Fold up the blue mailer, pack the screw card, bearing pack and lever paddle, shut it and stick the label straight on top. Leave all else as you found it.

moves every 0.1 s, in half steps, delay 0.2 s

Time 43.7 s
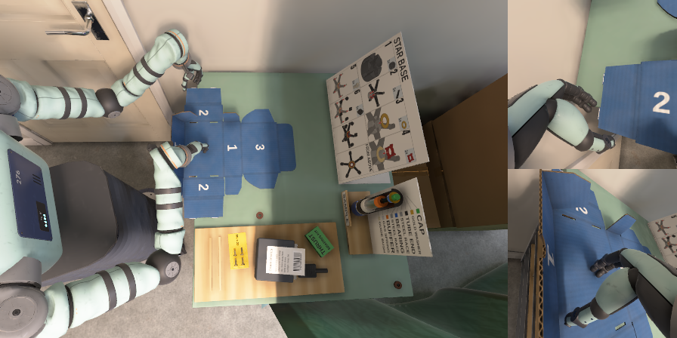C573 R462727327494600492567510573070t513497605i518580605m503580605e452694239 L456718392477591467446460426050t513492604i518429606m504430606e395703363

L498550487500498500500
L501528474
L502502468
L504476476498502500500
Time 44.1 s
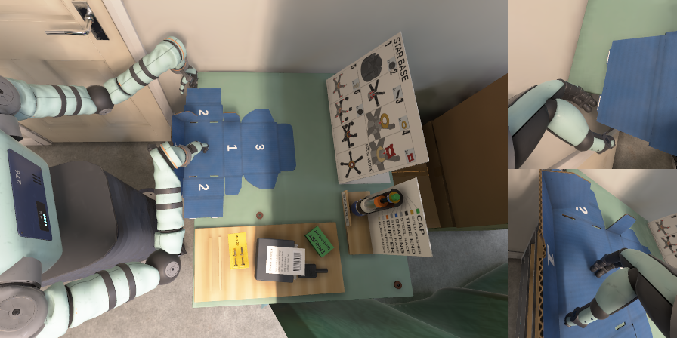C573 R462727327494600492567510573070t513497605i518580605m503580605e452694239 L452731395477591464452458423050t513492604i518429606m504430606e386706366

Rm501505502 L504456487494506499500
L508446489488516498500
L510444488485524495500
L509452485486528489500i501502500
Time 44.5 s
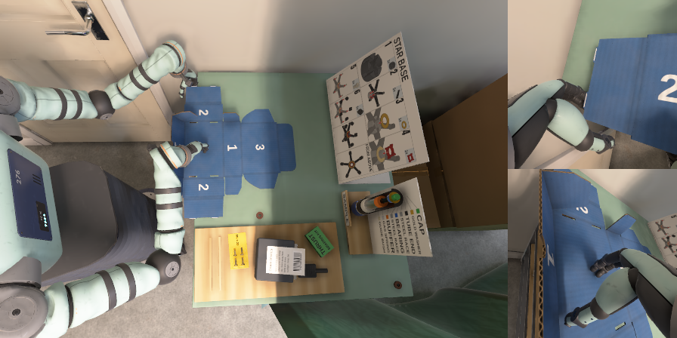C573 R462727327494600492567510573070t513497605i518580605m503580605e452694239 L453727390477590463450457425051t513492604i517428605m504430606e388707362

L505460485489532484500e500492512
L505466485491532482500i501502500e483494529
Rm500506501 L505472483493530483500e481494529
L507480481493528481500e480500521
